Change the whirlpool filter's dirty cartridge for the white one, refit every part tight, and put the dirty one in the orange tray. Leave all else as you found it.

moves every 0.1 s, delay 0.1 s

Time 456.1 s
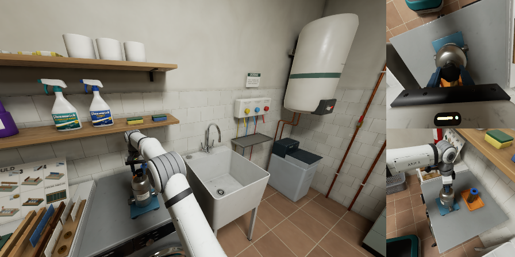C520 R422625404501600500401501489043e478562330

R499500500501554501500
R499500500501554501500
R499500500501554501500
R500500500501554501500
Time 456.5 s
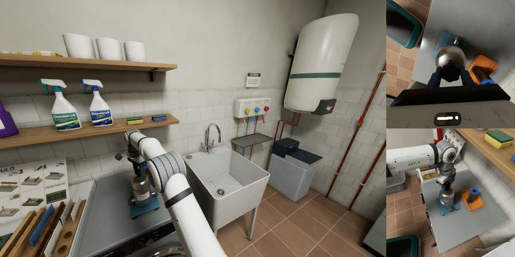C520 R422625404500600500424501565043e478562330

R500500500501555501500
R500500500501555501500
R500500500501554500500
R500500500501554500500
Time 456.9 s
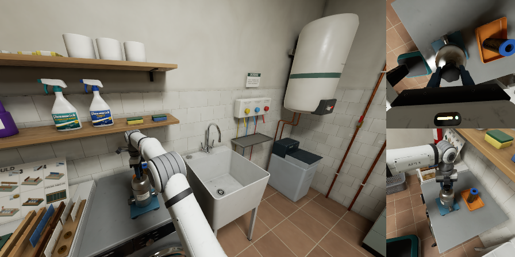C520 R422625404500600499507501600043e478562330

R500500500501550500500
R500500500501531500500
R500500500501511500500
hold
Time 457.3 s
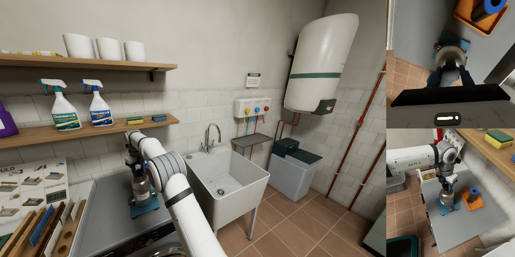C520 R422625404500600499559501581043e478562330

hold
R500500500501500500510
hold
hold
hold
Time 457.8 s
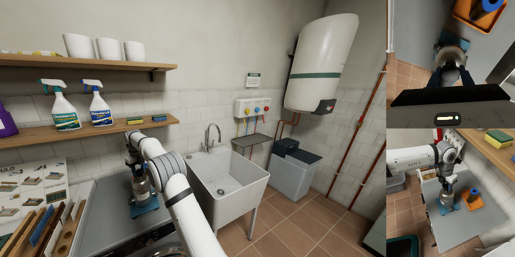C520 R422625404500600499561501579047e478562330

R500499499500496500500
R500499499500477500500
R500500500500457500500
R500500500501448500500
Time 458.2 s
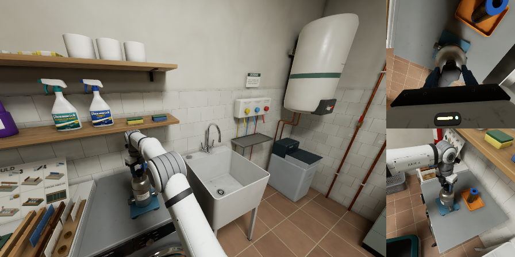C520 R422625404500600500548500588053e478561330

R500500500500446500500
R500499500500446500500
R500500500500446500500
R500500500500446500500
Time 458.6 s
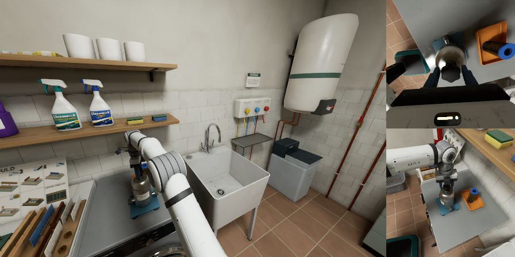C520 R422625404500600500461500592053e479561330

R501500500500446500500
R501500500500446500500
R500499500501446500500
R500499499501446500500
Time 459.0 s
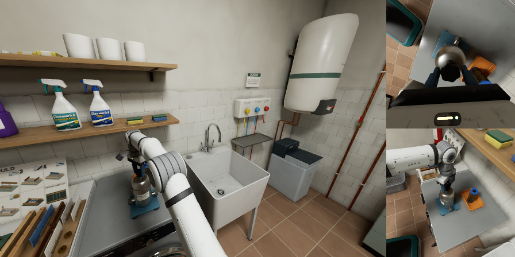C520 R422625404500600500410500543053e479561330

R500500499500446499500
R500500500500446499500
R500500500500446500500
R500500500500446500500
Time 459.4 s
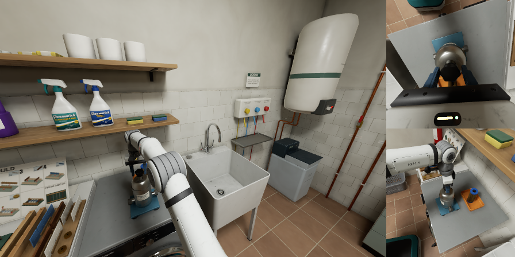C520 R422625404500600500407500463053e478561330

R500500500500446500500
R500500500500446499500
R500499500501446500500
R500499499501446500500
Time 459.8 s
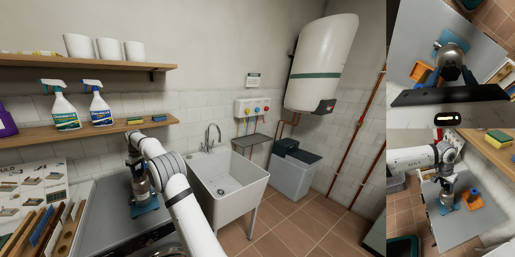C520 R422625404500600500473500404053e478561330

R501499500500446500500
R500500500500445500500
R500501500500446500500
R500500499501446500500
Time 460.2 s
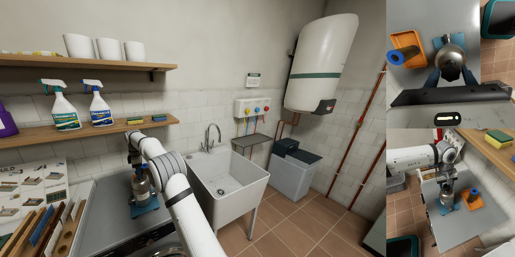C520 R422625404500600500544500410053e479561330

R500500500501446500500
R500499500500446499500
R500500500500446499500
R500500500500446500500
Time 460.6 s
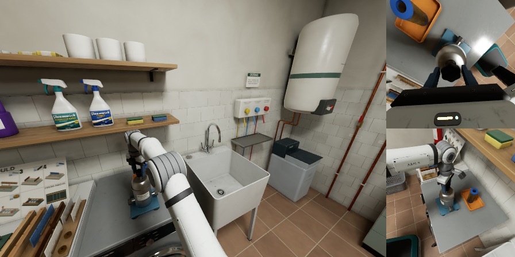C520 R422625404500600500596500471053e478562330

R501499500500449500500
R500499500500469500500
R500500500500489500500
hold
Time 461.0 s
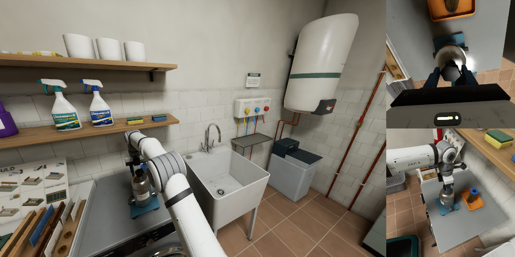C520 R422625404500600500592500538053e478562330

hold
R500499500500501500460
R500499500500501500460
R500500499500500500460
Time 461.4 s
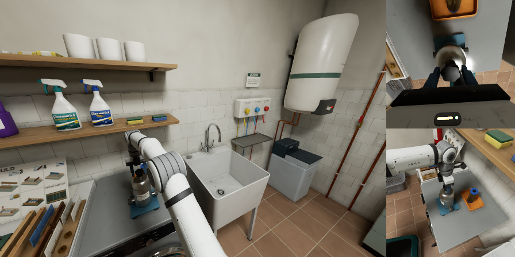C520 R422625404500600500592500538053e478562330

R500500499500500500460
R499500499500500501490
R499500499500500501490
R500500499500504500490
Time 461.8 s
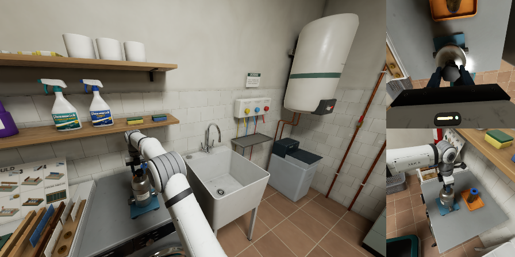C520 R422625404500600500592500538043e478562330

R500500499500523500500
R500500499500543501500
R499500499500552501500
R499500499500554501500
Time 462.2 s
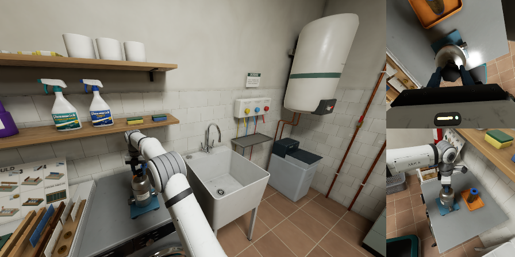C520 R422625404500600500600500496043e478561330

R499500499500555501500
R499500499500555501500
R499500499500555501500
R499500499500555501500
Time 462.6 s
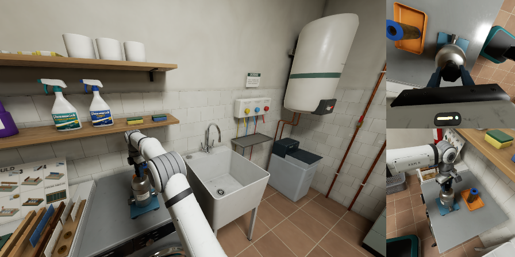C520 R422625404500600500557500418043e478562330

R499500499500554501500
R499500500500554501500
R499500500501555501500
R499500500501555501500
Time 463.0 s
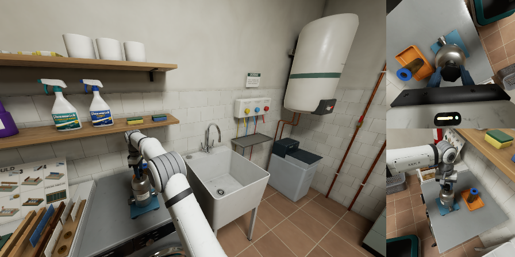C520 R422625404500600500488500401043e478562330

R499500500501554500500
R499500500501554500500
R499500500501554500500
R499500500501554500500
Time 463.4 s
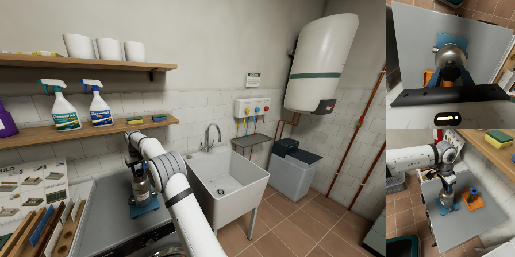C520 R422625404500600500419500441043e478562330

R499500500501554500500
R499500500500554500500
R499500500500554500500
R499500500500554500500
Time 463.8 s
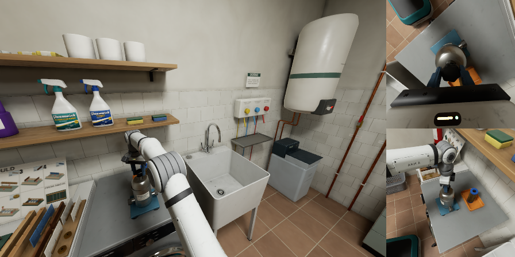C520 R422625404500600500404500529043e478562330

R500500500500555500500
R500500500500555500500
R500500500500554500500
R500500500500554500500
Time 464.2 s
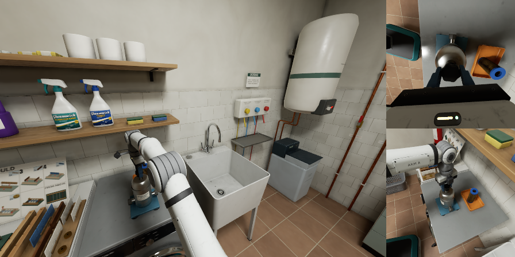C520 R422625404500600500448500585043e478561330

R500500500500554500500
R500500500500554500500
R500500500500554500500
R500500500500551500500
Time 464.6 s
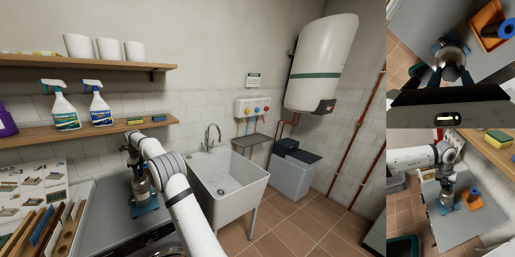C520 R422625404500600500536500593043e478562330

R500500500500532500500
hold
hold
hold
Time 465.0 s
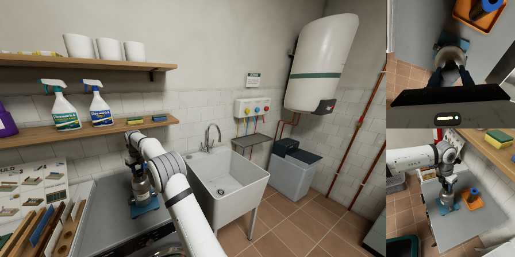C520 R422625404500600500561500579043e478562330

R500500499500500500510
hold
hold
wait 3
R500500500500488500500
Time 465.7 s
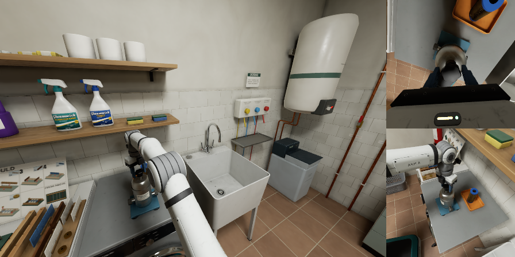C520 R422625404500600500561500580053e478561330

R500500500500466500500
R500499500500452500500
R500499500500447500500
R500500500500446500500
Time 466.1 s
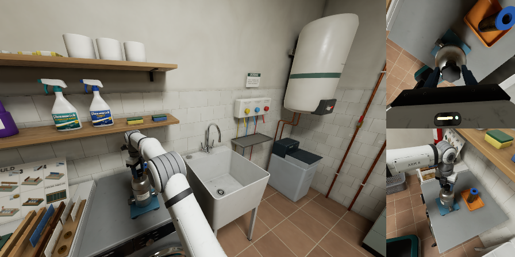C520 R422625404500600500522500598053e478562330

R500500500500447500500
R500500500500447500500
R500499500500446500500
R501499500500446500500
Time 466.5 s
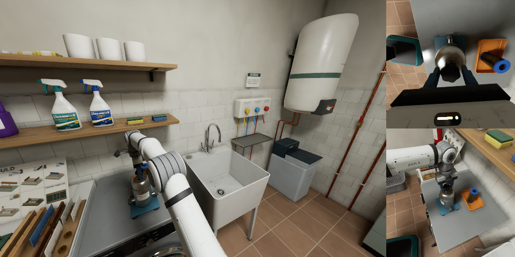C520 R422625404500600500444500583053e478562330

R501500500500447500500
R500500500500447500500
R500500499500446500500
R500500499500446500500
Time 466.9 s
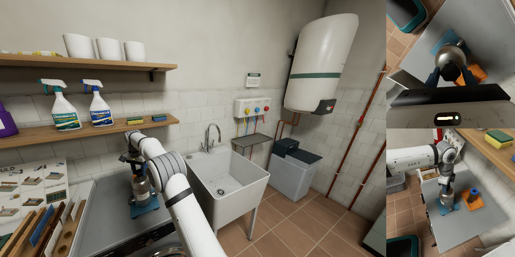C520 R422625404500600500401500516053e478562330

R500499500501446500500
R500500500501447500500
R500500500500447499500
R500500500500446499500
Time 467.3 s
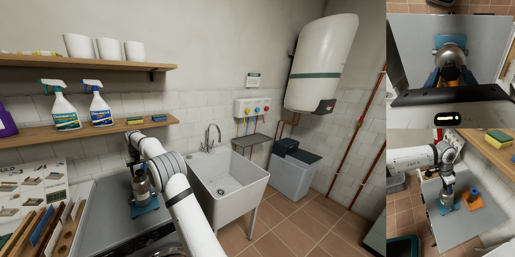C520 R422625404499600500421500439053e479561329

R500500500500446500500
R500499499500459500500
R501499499500480500500
R500500500
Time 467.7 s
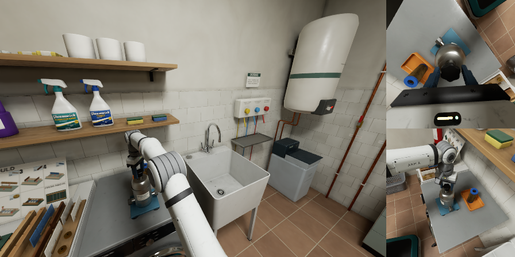C520 R422625404500600500486500401053e478561330

hold
hold
R500500500500501500460
R500500500500500500460
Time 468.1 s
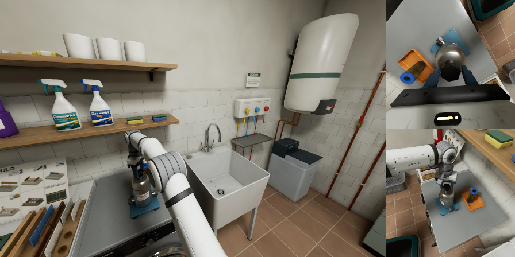C520 R422625404500600500487500401053e478562330

R500500500500500500460
R500499500500500500460
R500499500500500500490
R500499500500500500490
R500499500500511500490
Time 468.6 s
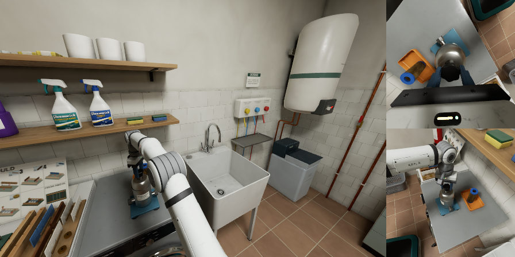C520 R422625404500600500487500401043e478562330

R500500500500530500500
R500500500500542500500
R500499499500546500500
R500499499500547500500
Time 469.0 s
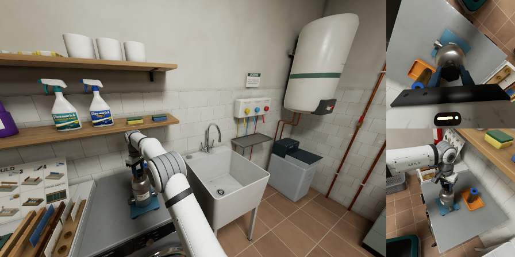C520 R422625404500600500451500413043e478562330

R500499499500547500500
R500500499500547500500
R500500499500547500500
R500500499500547500500
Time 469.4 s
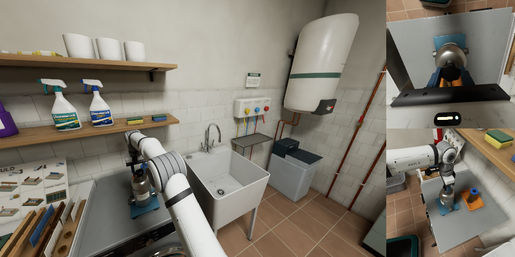C520 R422625404500600500406500466043e478561330

R499499499500546500500
R499499499500546500500
R499499499500547501500
R499499499500542501500
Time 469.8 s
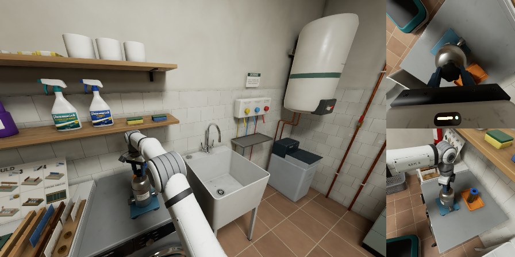C520 R422625404500600500410500543043e478562330

R499499499500532501500
R499499499500525501500
R499499499500523501500
R499499499500521501500
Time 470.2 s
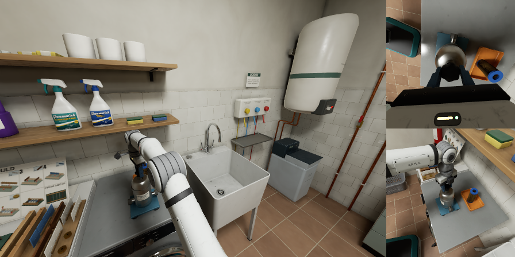C520 R422625404500600500436500577043e478562330

R499499499500517501500
R499499499500514501500
R499499499500513501500
R499499499500510500500
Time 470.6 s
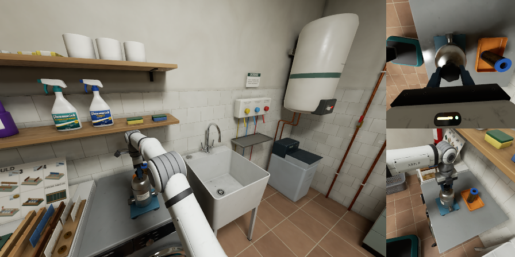C520 R422625404500600500459500591043e478561330

R499499499500506500500
hold
hold
R499499500500502501517
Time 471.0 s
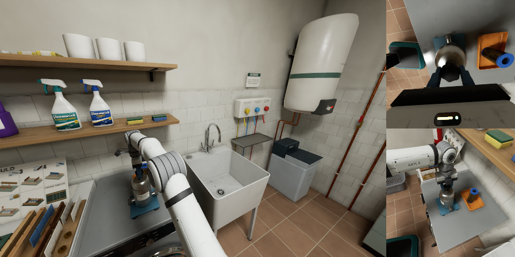C520 R422625404500600500463500593043e478561330

hold
hold
hold
hold
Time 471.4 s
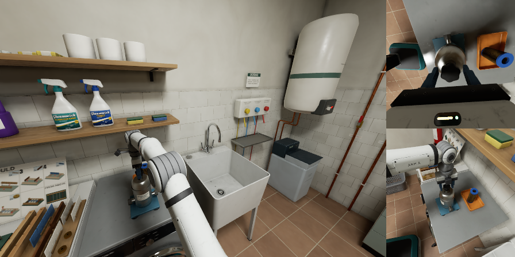C520 R422625404500600500465500594060e479561330

R500500499
R500494499
R500482500
R502472497503500502520
R506469493507500505500
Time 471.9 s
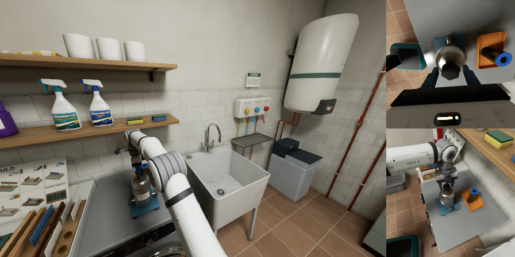C520 R422622404499600500465500594060e479561330

R509473488511500508500
R511483487513500510500
R511491486514500511500
R511493486514500511500
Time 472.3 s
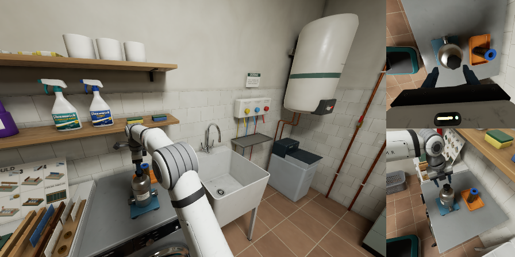C519 R425611400489598515466482592060e488546317

R511492485514500511500
R511492486514500511500
R512493486514500511500
R512493486513500511500
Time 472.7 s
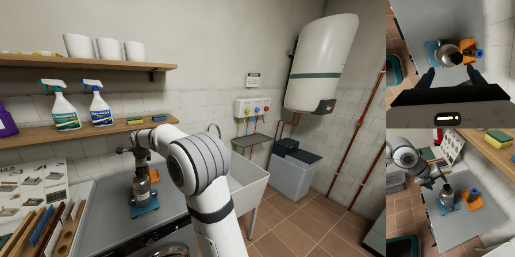C520 R430608393473589536471457586080e501534301

R510492486512500510500
R509493488511500509500
R507495492508500506500
R504497496505500504500
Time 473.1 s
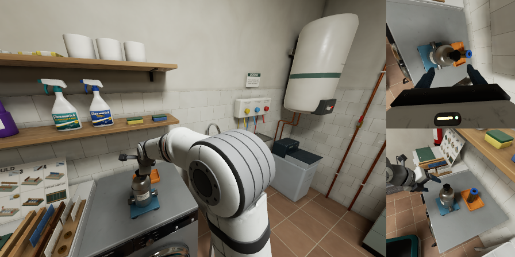C519 R435605387460576551479438576080e511528288

R501499498
hold
hold
hold
